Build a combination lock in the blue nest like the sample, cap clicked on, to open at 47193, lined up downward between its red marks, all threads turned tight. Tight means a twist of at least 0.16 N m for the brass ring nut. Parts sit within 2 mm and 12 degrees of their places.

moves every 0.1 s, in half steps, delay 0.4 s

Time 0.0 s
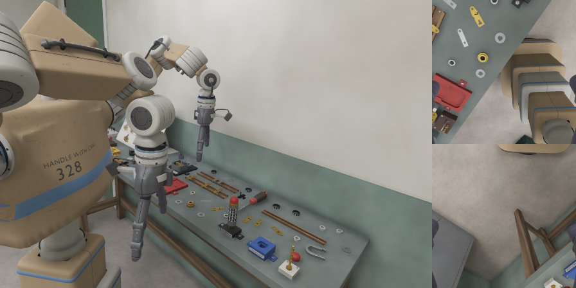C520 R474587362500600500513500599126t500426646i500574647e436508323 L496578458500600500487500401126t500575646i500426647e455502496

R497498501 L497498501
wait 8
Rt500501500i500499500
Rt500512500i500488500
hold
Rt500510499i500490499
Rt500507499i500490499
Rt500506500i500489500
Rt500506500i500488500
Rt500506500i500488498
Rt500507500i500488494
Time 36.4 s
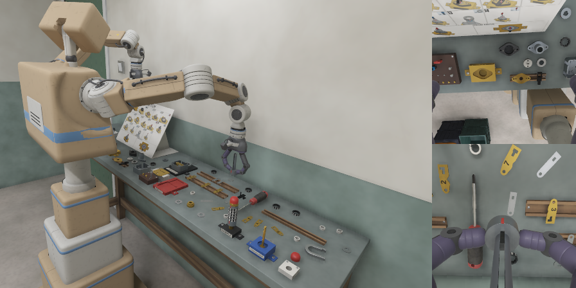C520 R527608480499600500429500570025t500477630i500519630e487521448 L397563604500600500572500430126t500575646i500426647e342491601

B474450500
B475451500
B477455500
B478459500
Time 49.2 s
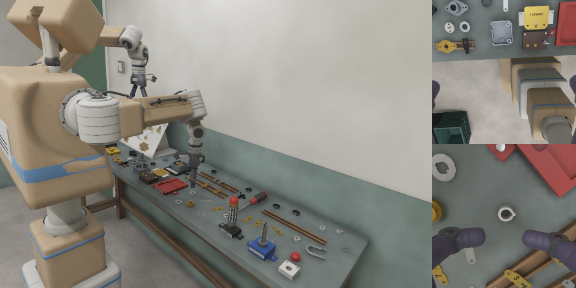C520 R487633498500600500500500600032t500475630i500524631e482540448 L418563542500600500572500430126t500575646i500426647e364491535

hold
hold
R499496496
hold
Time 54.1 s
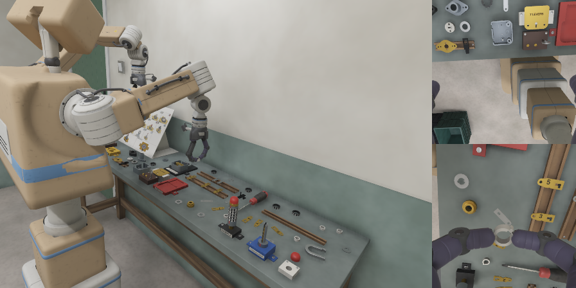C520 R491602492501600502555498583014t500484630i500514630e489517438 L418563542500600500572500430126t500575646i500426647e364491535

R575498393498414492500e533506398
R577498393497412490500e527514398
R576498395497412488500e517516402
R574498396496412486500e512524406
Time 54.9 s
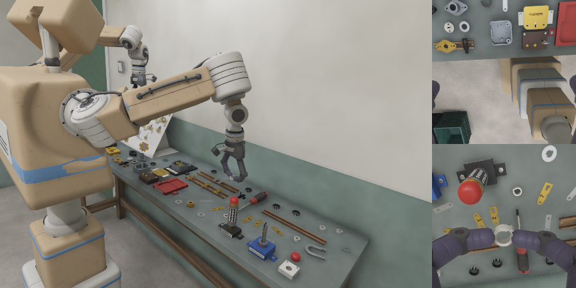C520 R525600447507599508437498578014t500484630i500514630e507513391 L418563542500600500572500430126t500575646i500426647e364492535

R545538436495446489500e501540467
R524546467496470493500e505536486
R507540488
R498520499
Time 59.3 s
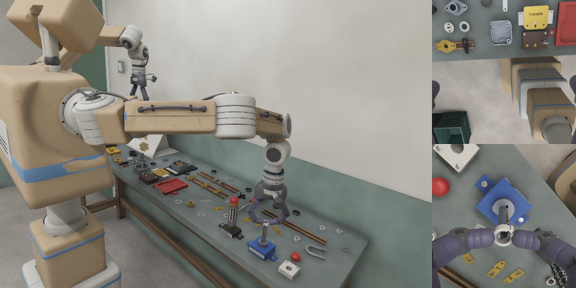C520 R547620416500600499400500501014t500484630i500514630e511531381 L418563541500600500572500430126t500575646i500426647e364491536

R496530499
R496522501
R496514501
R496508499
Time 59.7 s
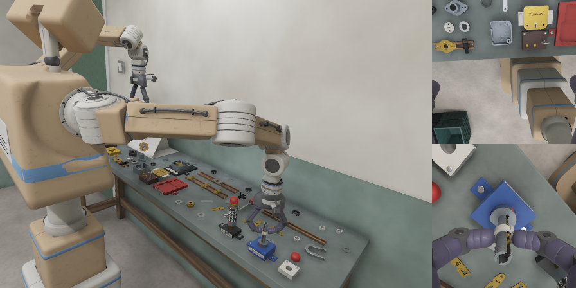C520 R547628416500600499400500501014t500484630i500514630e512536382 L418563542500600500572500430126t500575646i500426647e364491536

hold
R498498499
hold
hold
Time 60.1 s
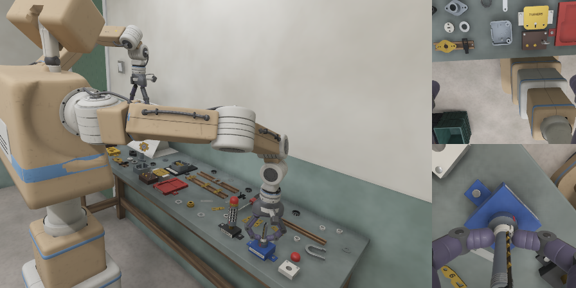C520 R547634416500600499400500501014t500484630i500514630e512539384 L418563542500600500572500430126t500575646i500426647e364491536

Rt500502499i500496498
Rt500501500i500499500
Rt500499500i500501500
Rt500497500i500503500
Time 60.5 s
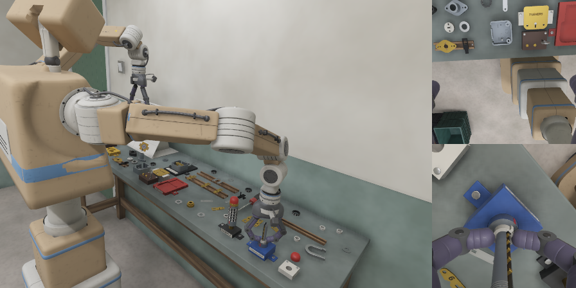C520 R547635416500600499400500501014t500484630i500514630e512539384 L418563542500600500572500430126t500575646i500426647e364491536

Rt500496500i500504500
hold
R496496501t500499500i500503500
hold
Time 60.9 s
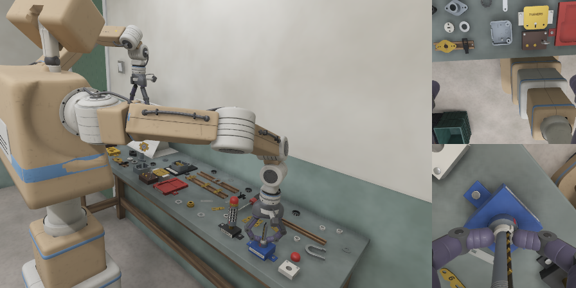C520 R547635416500600499400500501015t500483630i500515631e512539384 L418563542500600500572500430126t500575646i500426647e364491536

hold
hold
R496472499t500495500i500505500
R496446499t500491500i500509500
R496418499
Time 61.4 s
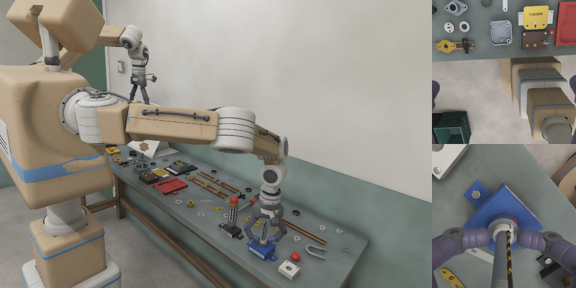C520 R547635416500600499400500501023t500479630i500520631e512539384 L418563542500600500572500430126t500575646i500426647e364491536

R494404502
R480400518
R459410540501498502500e492444517
R433444566501496502500e494452531
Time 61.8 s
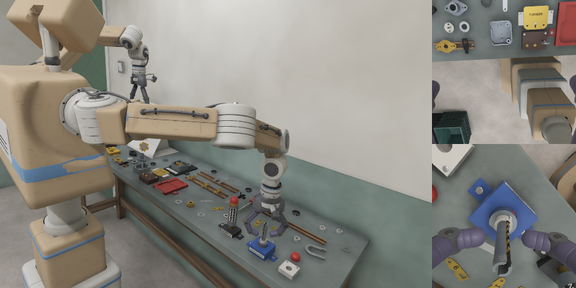C520 R547628416500600500400500501035t500473630i500525631e512536382 L418563542500600500572500430126t500575646i500426647e364491536

R412474583498494501500e496466547
R402492597498494501500e498480563
R398498600501494502500e498490571
R396500600501494502500e495494582
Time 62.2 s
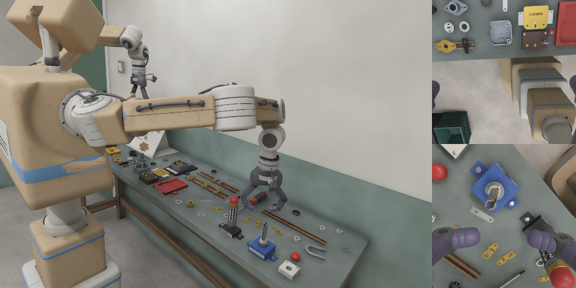C520 R542609422500600501400500500041t500470630i500529631e510526381 L418563542500600500572500430126t500575646i500426647e364491536

R397500602501494502500e485482593
R398500600501494502500e477482599
R398498600502494501500e471492601
R398498600502494501500e463500603
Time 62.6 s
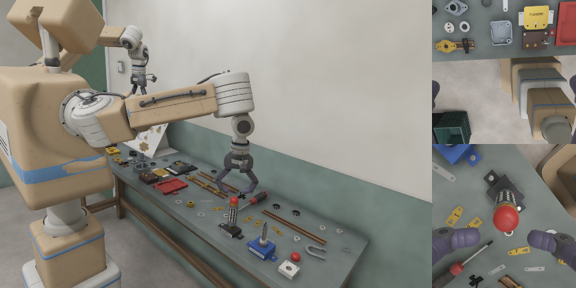C520 R522608442501600500400501496041t500470630i500529631e510521391 L418563542500600500572500430126t500575646i500426647e364492535

R402498597501494502500
R400498597501494502500
R403498594
R413498585502496499500
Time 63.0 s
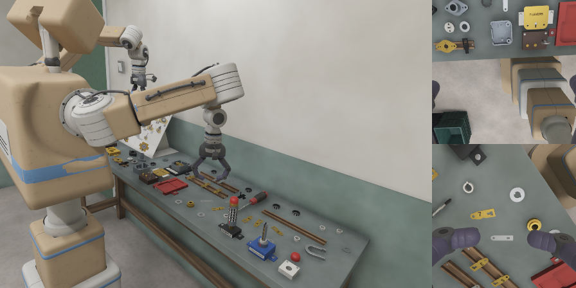C520 R501608464501600500400501491041t500470630i500529631e505518411 L418563542500600500572500430126t500575646i500426647e364491535

R424498572502494499500
R442498555
R462498535
R483498515
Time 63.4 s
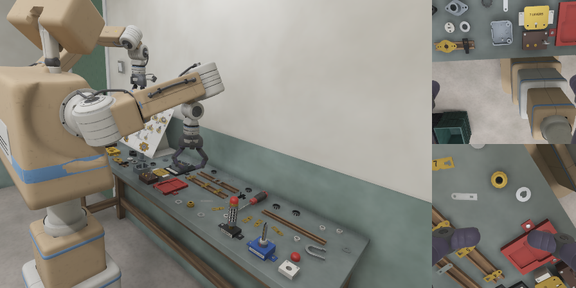C520 R481608484500600499401500488041t500470630i500529631e493519433 L418563542500600500572500430126t500575646i500426647e364492535

R496498501
hold
hold
hold
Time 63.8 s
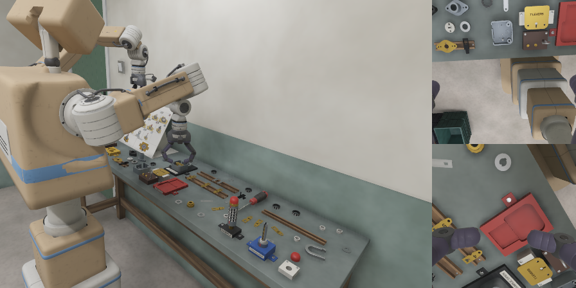C520 R470608495500600499401500486041t500470630i500529631e482521445 L418563542500600500572500430126t500575646i500426647e364492535

hold
hold
R502498493
hold
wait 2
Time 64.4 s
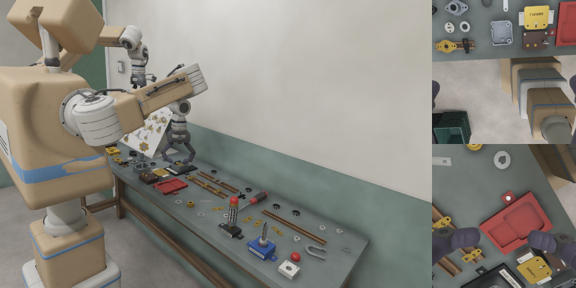C520 R470608496500600500401500486041t500470630i500529631e482521446 L418563542500600500572500430126t500575646i500426647e364492535

B500501500
B502508500
B505518500
B509529499
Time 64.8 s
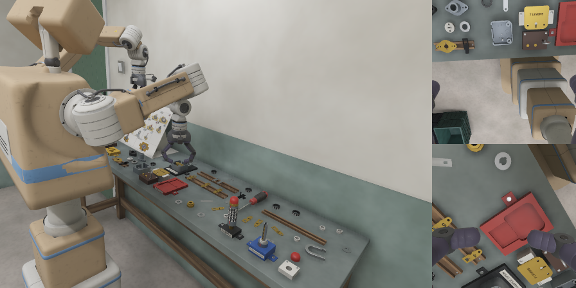C520 R470608495500600500401500486041t500470630i500529631e482521445 L418563542500600500572500430126t500575646i500426647e364492535

B511539499
B514548499
B516555500
B517560500
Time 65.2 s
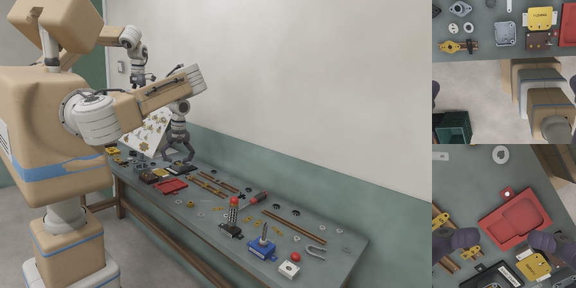C520 R468608499500600500401500486041t500470630i500529631e480521448 L416562545500600500572500430126t500575646i500426647e362492538

R498498499 B518563499
B519565499
B519565499
B518563500
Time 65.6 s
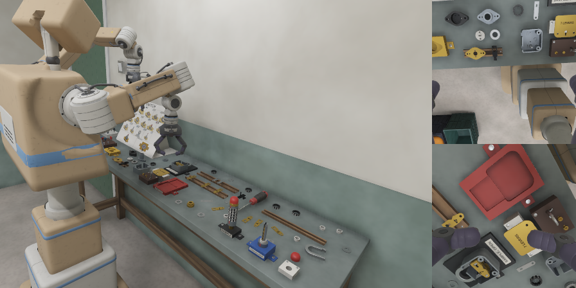C520 R457608519500600500401500486041t500470630i500529631e470521466 L405563566500600500571500430126t500575646i500426647e352492556

B517560500
B514551499
B513544499
B510536500
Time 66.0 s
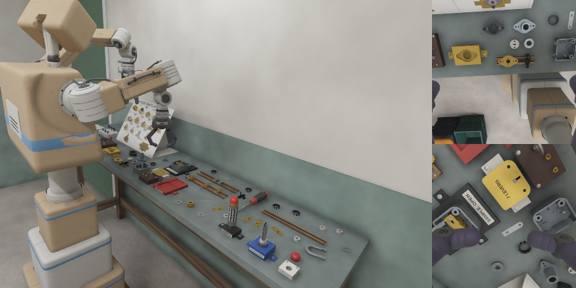C520 R443608543500600500401500486041t500470630i500529631e456521490 L391563590500600500571500430126t500575646i500426647e339492581

B507525500
B504514500
hold
hold
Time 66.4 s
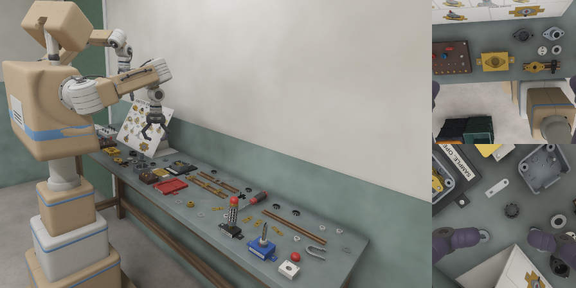C520 R432608563500600500401500486041t500470630i500529631e445521510 L380563610500600500571500430126t500575646i500426647e327491601

hold
hold
hold
R498516501 L498498499
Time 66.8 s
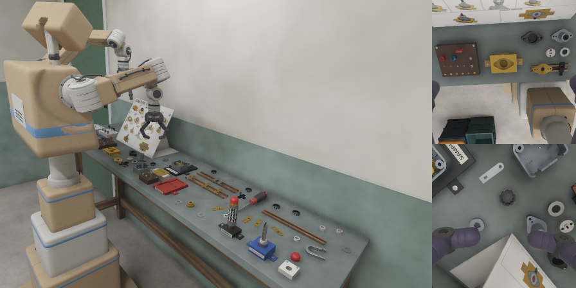C520 R429608567500600500401500486041t500470630i500529631e442521517 L377563614500600500571500430126t500575646i500426647e324491608

R498536499
R498556499
R496568501
R495574504
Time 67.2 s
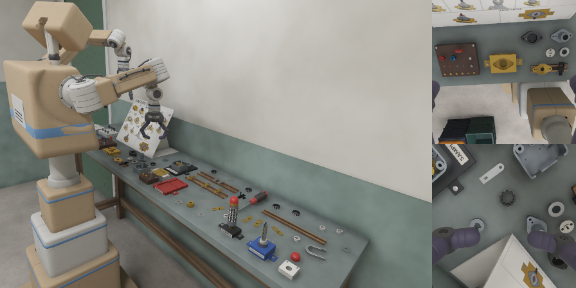C520 R429609567500600500401500486041t500470630i500529631e441521517 L377563614500600500571500430126t500575646i500426647e323492608

R495572504
R495554504
R496538501
R499518498
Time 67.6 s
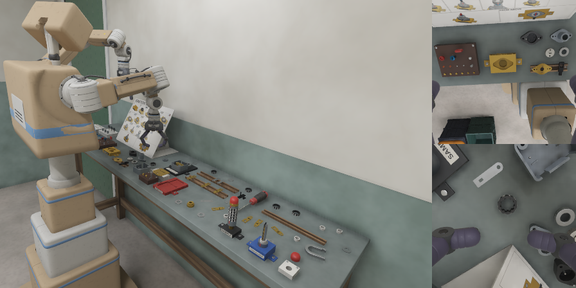C520 R429622568500600499401500486041t500470630i500529631e441528519 L378563614500600500571500430126t500575646i500426647e324492608

R499504496
hold
hold
hold
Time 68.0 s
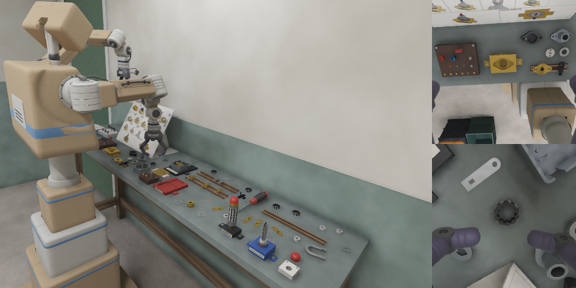C520 R428633569500600499401500486041t500470630i500529631e439537522 L378563614500600500571500430126t500575646i500426647e324492608

hold
R496518495500490500500
R496538493500482500500
R496544495500484500500
R497540497502488499500
R497530497
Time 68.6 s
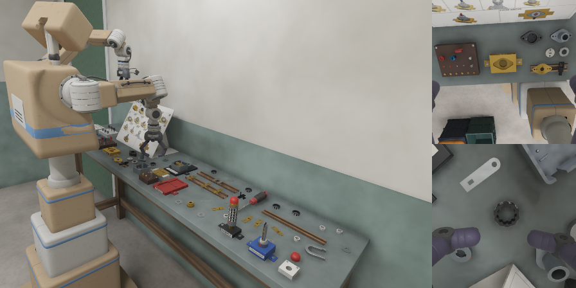C520 R428633569500600500401500486041t500470630i500529631e439538522 L378563614500600500571500430126t500575646i500426647e324492608

R499516496
R499506496500500500500
hold
hold
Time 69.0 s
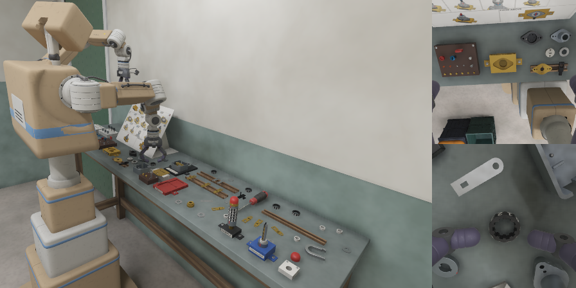C520 R427642569500600500403500475041t500470630i500529631e437543523 L378563614500600500571500430126t500575646i500426647e324492608

R500498494t500506500i500495501
R500496494i500490500
R500498494t500505500i500495500
R499500496t500503500i500495500
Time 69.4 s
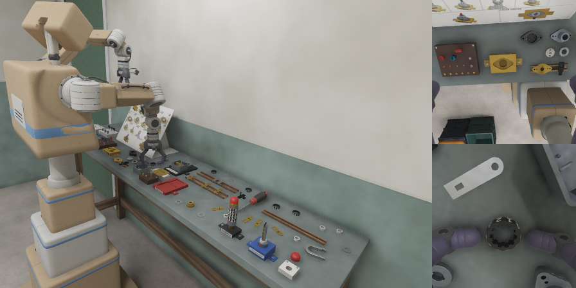C520 R427645568500600500403500474041t500470630i500529630e437545523 L378563614500600500571500430126t500575646i500426647e324492608

Ri500497500
Rt500497500i500499500
Rt500499499i500496499
Rt500500499i500496498
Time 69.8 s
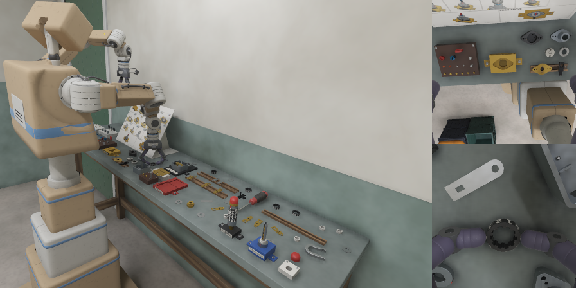C520 R427645568500600500403500475029t500476630i500522630e437545523 L378563614500600500571500430126t500575646i500426647e324492608

Rt500503499i500494498
Rt500504500i500495499
R499494496
R499474496
R499450496t500503499
R499426498i500495498
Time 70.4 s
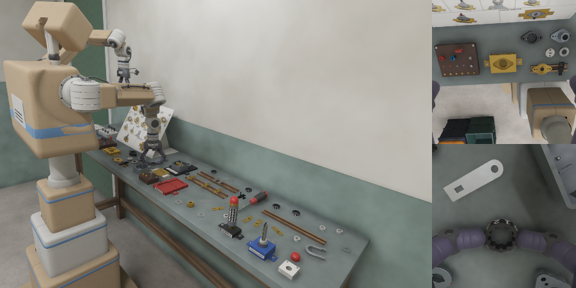C520 R427645568500600500403500475027t500475629i500519629e437545523 L378563614500600500571500430126t500575646i500426647e324492608

R501408498e504436493
R501398496
R504396491500504500500
R518400474500516500500
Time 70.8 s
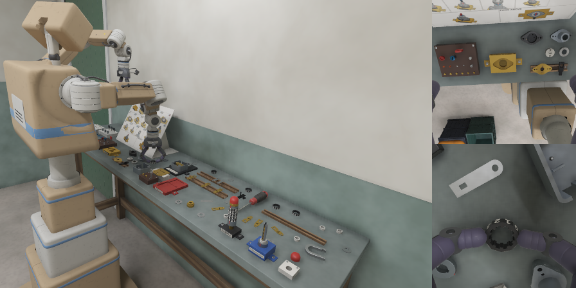C520 R427640568500600500403500474026t500476630i500519630e438542522 L378563614500600500571500430126t500575646i500426647e324492608

R537412453498530501500e535438453
R560440425499548502500e554448431
R578470406499562502500
R586492396498568501500
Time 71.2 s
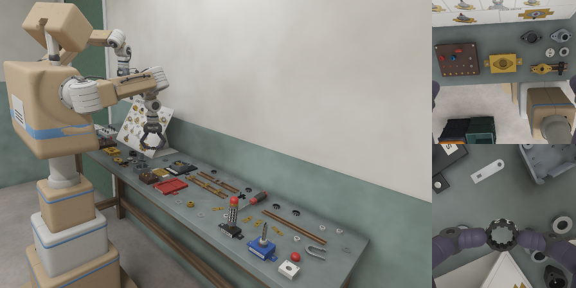C520 R428620568501600501403501476026t500476630i500519630e441527519 L378563614500600500571500430126t500575646i500426647e324492607

R589498395498570501500e560496403
R586500396498570501500e548492402
R584498396500570500500e539498400
R586498396500570500500
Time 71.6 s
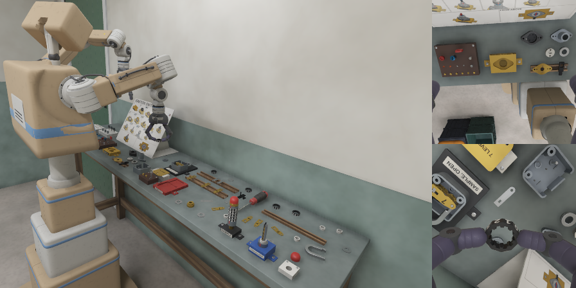C520 R439607554500600501400500508026t500476630i500519630e452517504 L378563614500600500571500430126t500575646i500426647e324492608

R586498396498570501500
R587500395498572499500
R586498396498570499500
R584496398498568499500
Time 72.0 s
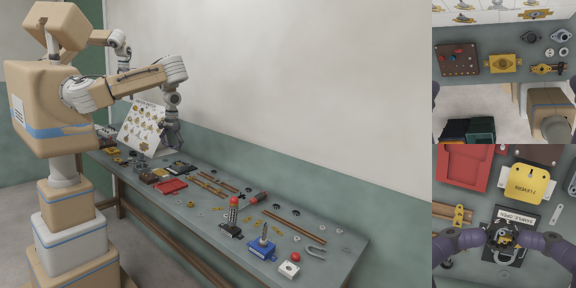C520 R458607532500600501418499557026t500476630i500519630e464517482 L378563614500600500571500430126t500575646i500426647e324492608

R584498398499570498500
R576498407499564498500e495512445
R563496421498554499500e495504466
R547496444498540499500
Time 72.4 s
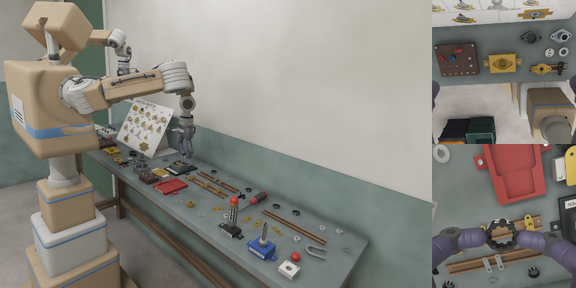C520 R477607510500600501456499590026t500476630i500519630e468521460 L378563614500600500571500430126t500575646i500426647e324492608

R528496465499524498500
R514496484499512498500
hold
hold
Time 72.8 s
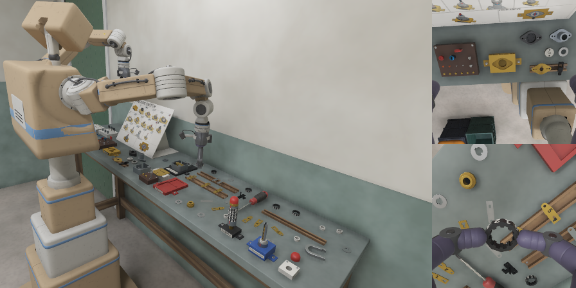C520 R494608490499600501502499600026t500476630i500519630e467524446 L378563613500600500571500430126t500575646i500426647e324492608

R496496499
hold
B499496500
B498488500
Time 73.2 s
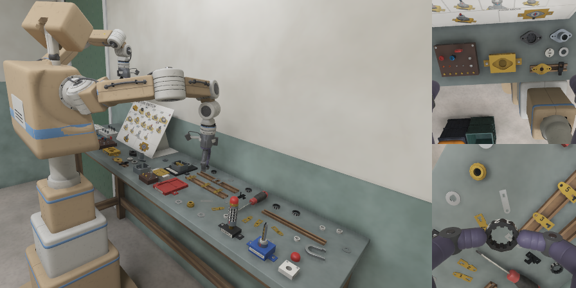C520 R498607485500600500514500599026t500476630i500519630e467524444 L378563614500600500571500430126t500575646i500426647e324492608

B497478500
R501500496 B495470500
B494462501
B493455501
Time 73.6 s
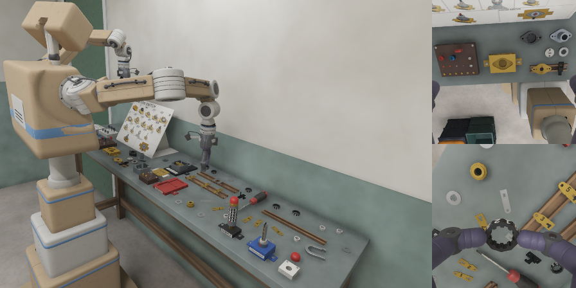C520 R498607485500600500514500599026t500476630i500519630e467524443 L378563613500600500571500430126t500575646i500426647e324492607

B492450500
B491445500
B490442500
B490440500
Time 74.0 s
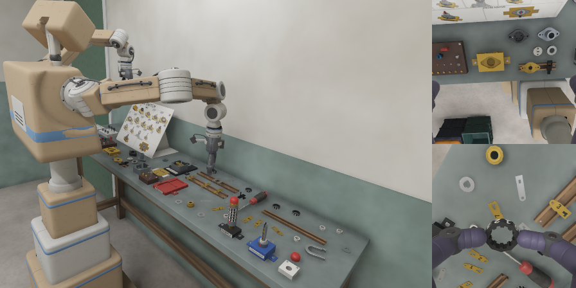C520 R505607475500600500513500599026t500476630i500519630e475524434 L385563604500600500571500430126t500575646i500426647e331492597

B490439500
B490441500
B490443500
B491446500
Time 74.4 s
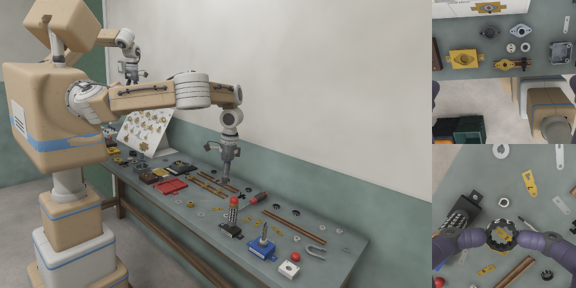C520 R519607457500600500513500599026t500476630i500519630e488524415 L399563585500600500571500430126t500575646i500426647e345492579

B492452500
B493457500
B494464501
B496474500
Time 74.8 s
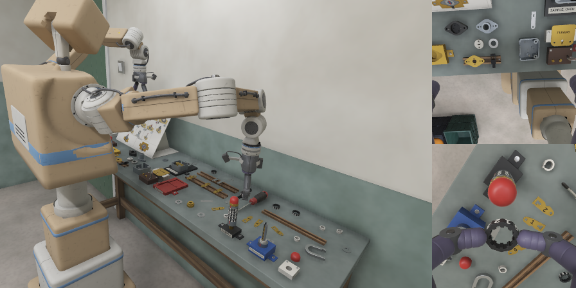C520 R535608436500600500513500599026t500476630i500519630e503524394 L414563564500600500571500430126t500575646i500426647e360492558

B497482500
B499490500
hold
hold
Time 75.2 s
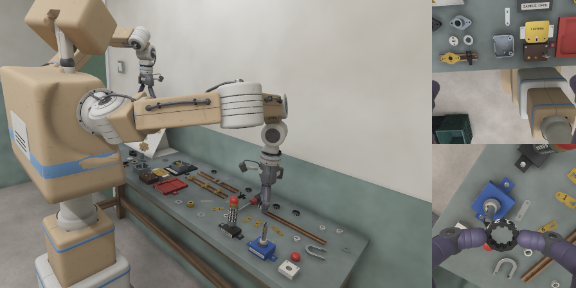C520 R546608421500600500513500599026t500476630i500519630e515524380 L425563548500600500571500430126t500575646i500426647e370492543

hold
hold
R497500497
R493508498
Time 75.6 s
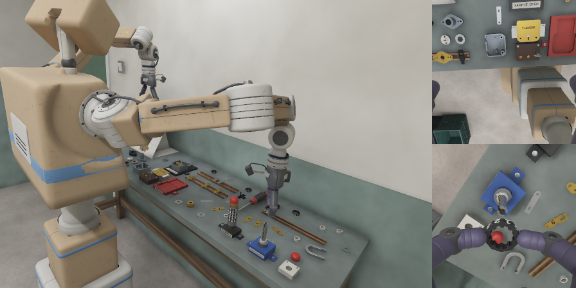C520 R549607417500600500513500599026t500476630i500519630e518524376 L428563545500600500571500430126t500575646i500426647e374492539

R489516499500502500500
R492512500
hold
hold
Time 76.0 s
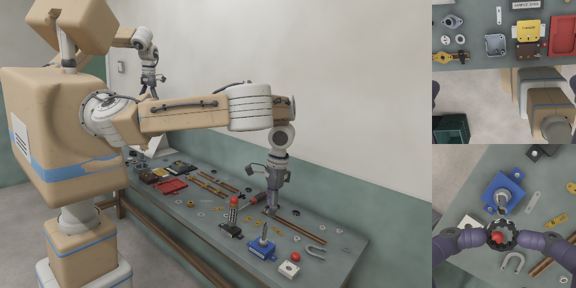C520 R549608417500600500513500599026t500476630i500519630e518525375 L428563545500600500571500430126t500575646i500426647e374492539

hold
hold
hold
Rt500504498i500496499
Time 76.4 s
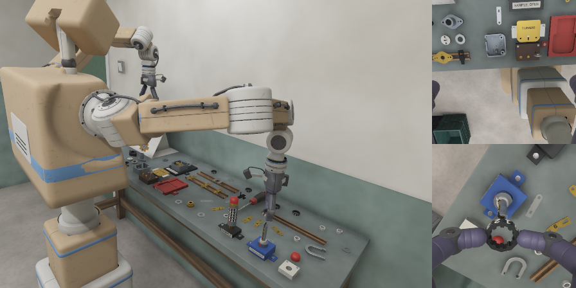C520 R548610417500600500514500599026t500476630i500519630e518526375 L428563545500600500571500430126t500575646i500426647e374492539

hold
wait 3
R494496502
hold
R494496502
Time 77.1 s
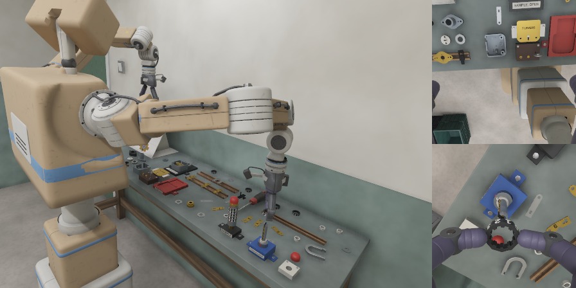C520 R548610417500600500514500599026t500477629i500520631e518526375 L428563545500600500571500430126t500575646i500426647e374492539

hold
hold
R498518499
R498542499
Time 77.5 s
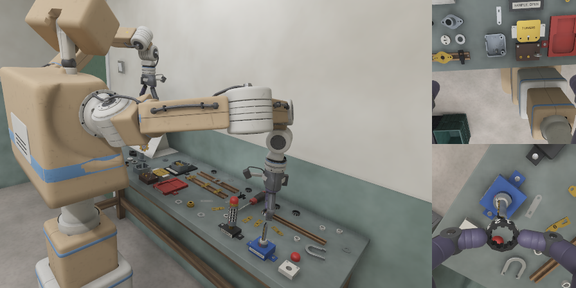C520 R547610417500600500514500599026t500477629i500520631e518526375 L428563545500600500571500430126t500575646i500426647e374492539

R498556499
R498560499499498498500
R498554499
R496542499
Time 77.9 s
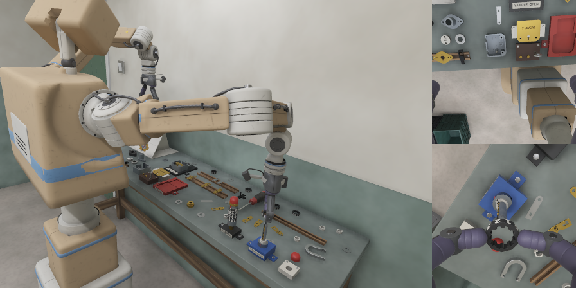C520 R547613417500600500514500599026t500477629i500520631e518527375 L428563545500600500571500430126t500575646i500426647e374492539

R496520499
R498504499
hold
hold
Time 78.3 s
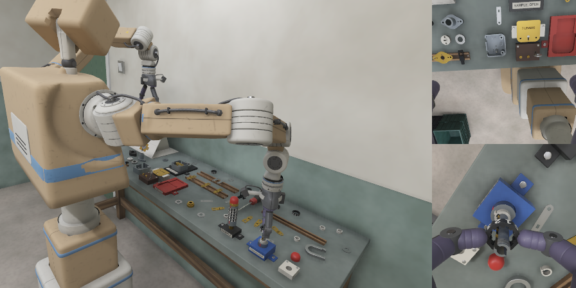C520 R548626417500600499513501599026t500477629i500520631e519532377 L428563545500600500571500430126t500575646i500426647e374492539

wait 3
R498508501489500511500t500502499i500494498
R499520502479500522500
R500520508482500519500
R497514505490500509500
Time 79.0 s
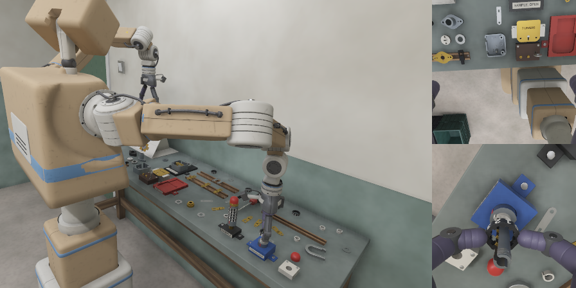C520 R548628417500600500513500599026t500477629i500520631e520534377 L428563545500600500571500430126t500575646i500426647e374492539

R496506499
R495500495
R495498495
R493498498
